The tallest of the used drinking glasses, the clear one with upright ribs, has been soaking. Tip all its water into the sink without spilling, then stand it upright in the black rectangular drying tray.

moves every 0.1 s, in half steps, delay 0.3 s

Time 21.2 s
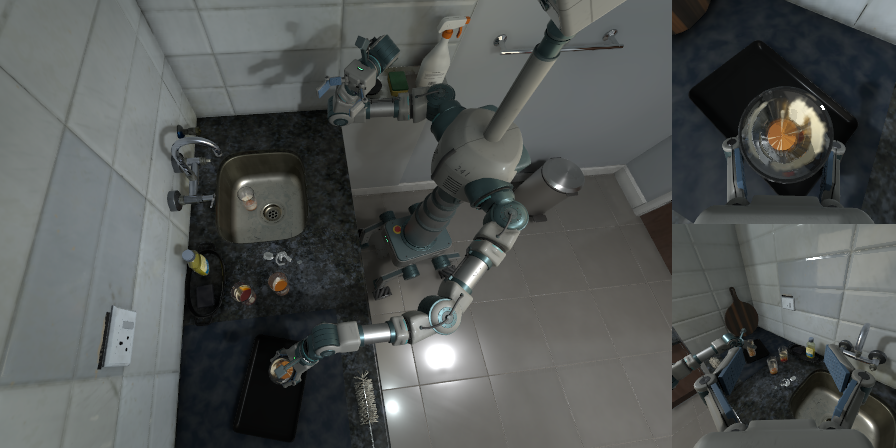C567 R502656397438507422422506563096e513724456 L469757240443574464447500585064e579722277

hold
hold
hold
L505494504
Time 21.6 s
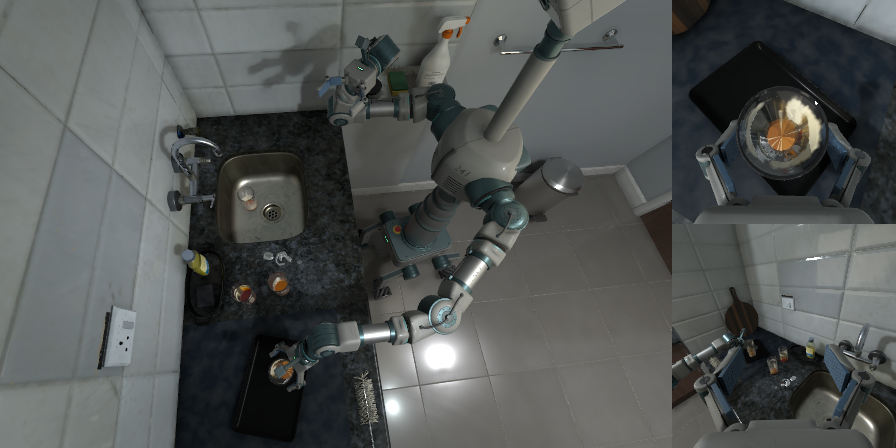C567 R503656397438507422422506563096e513724456 L469757240443574464447500585096e579722277

L511486509
L520474514
L532456522
L543438526
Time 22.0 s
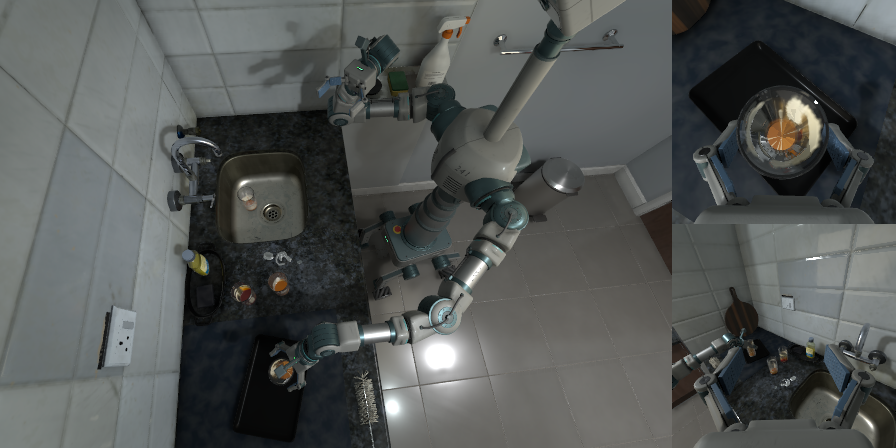C567 R502656397438507422422506563096e513724456 L469757240443574464447500585096e579722277

L549422531
L551412533
L551406533
L548408533
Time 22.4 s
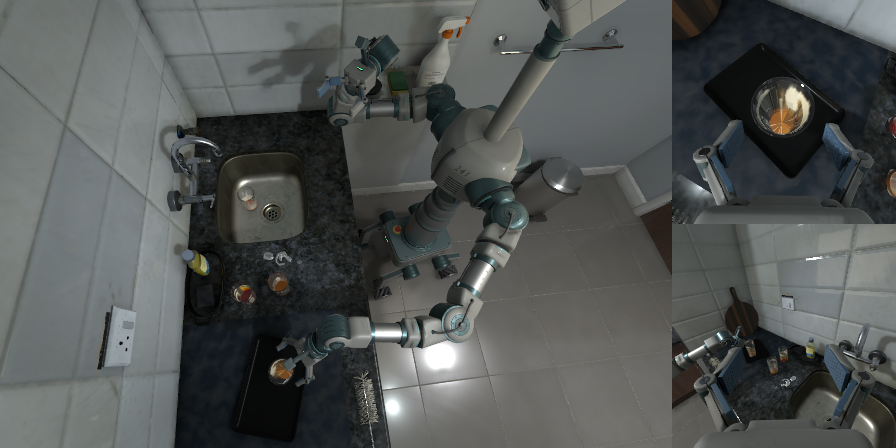C567 R503656397438507422422506563096e513724456 L476747245442573464446500584096e586720272

L542416528
L533428523
L523450517
L512468510
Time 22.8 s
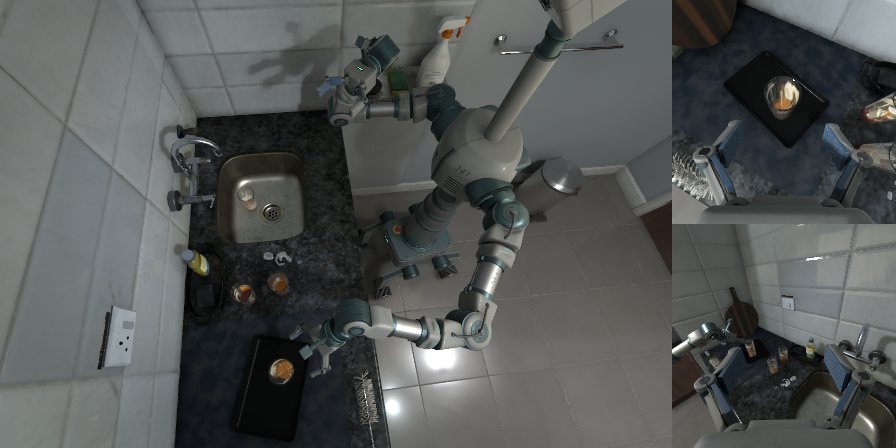C567 R503656397438507422422506563096e513724456 L486729251442573464447500584096e593715267

L506484505
hold
hold
hold
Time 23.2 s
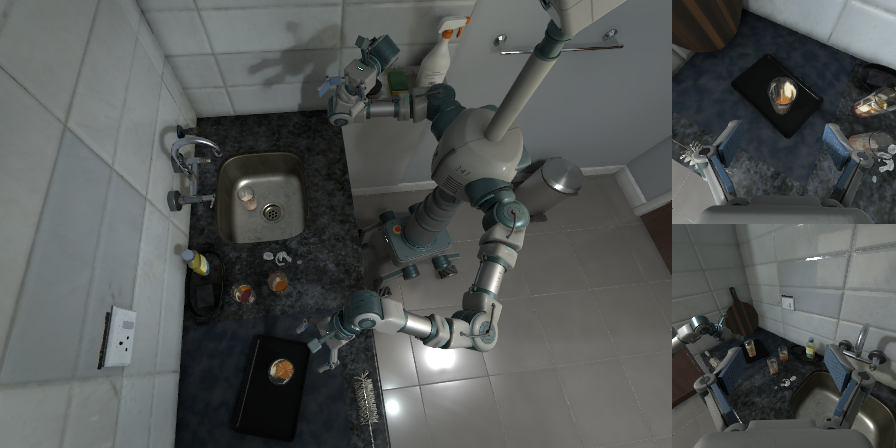C567 R503656397438507422422506563096e513724456 L490720254443574464446500584096e595710265

hold
L500496506
L499496507
hold
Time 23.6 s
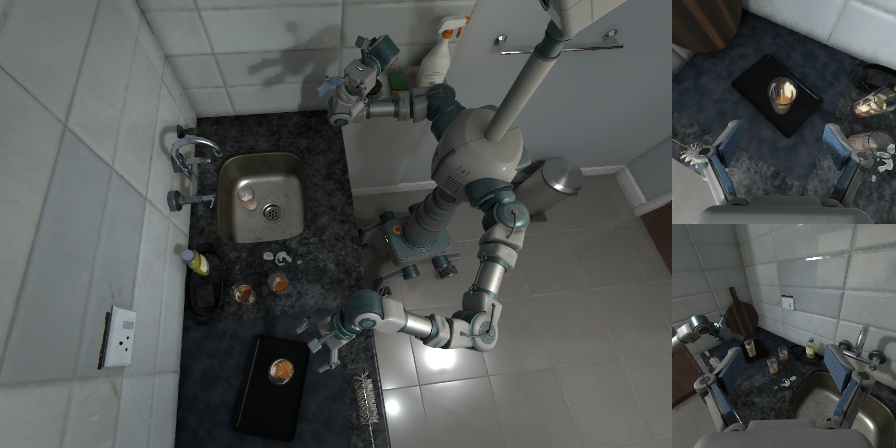C567 R503656397438507422422506563096e513724456 L490720254443574464447500584096e595710266

hold
hold
hold
hold
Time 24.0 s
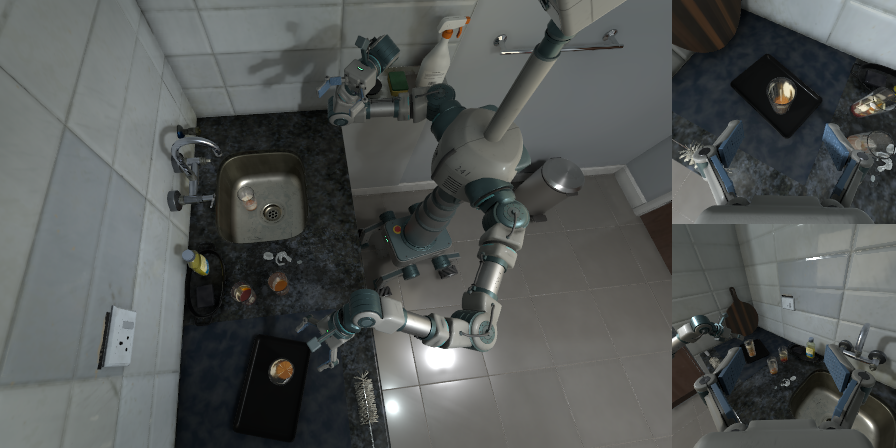C567 R503656397438507422422506563096e513724456 L490720254443574464447500584096e595710266

hold
hold
hold
hold
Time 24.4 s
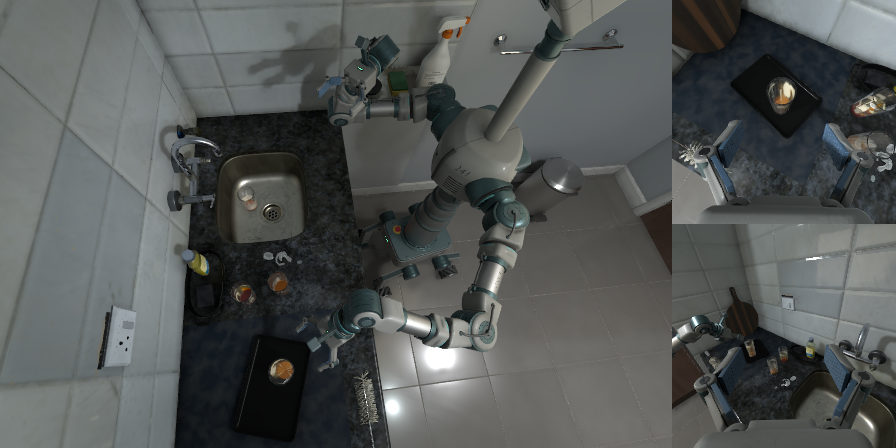C567 R503656397438507422422506563096e513724456 L490720254443574464447500584096e595710266

hold
hold
hold
hold
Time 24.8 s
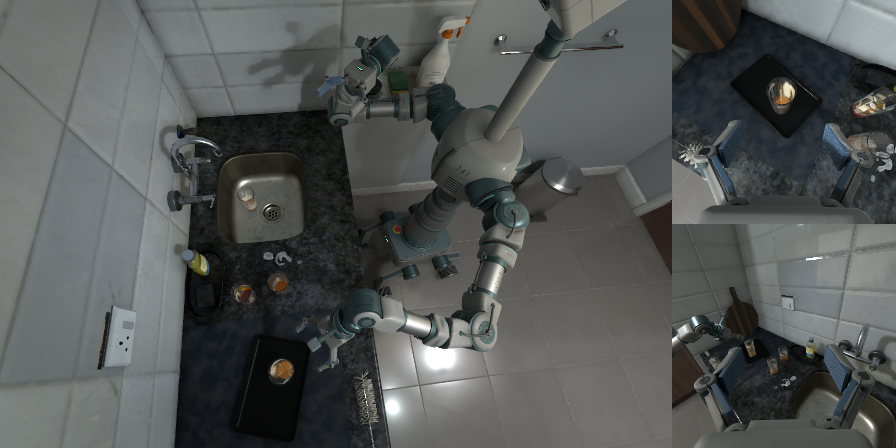C567 R503656397438507422422506563096e513724456 L490720254443574464447500584096e595710266

hold
hold
hold
hold
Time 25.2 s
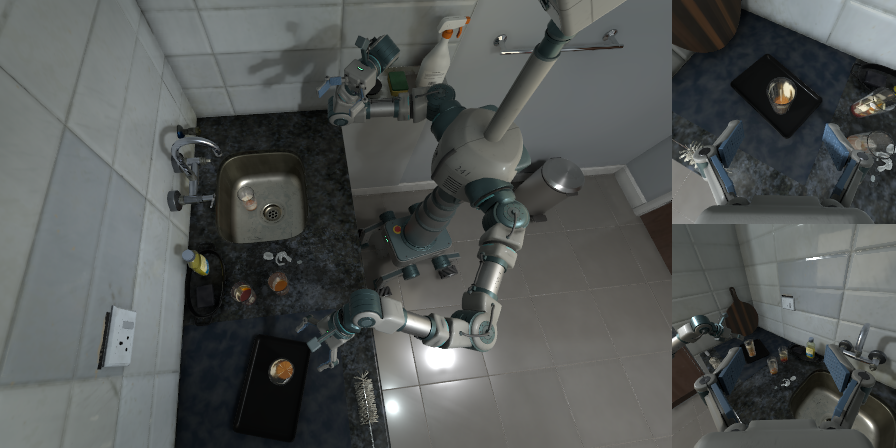C567 R503656397438507422422506563096e513724456 L490720254443574464447500584096e595710266

done
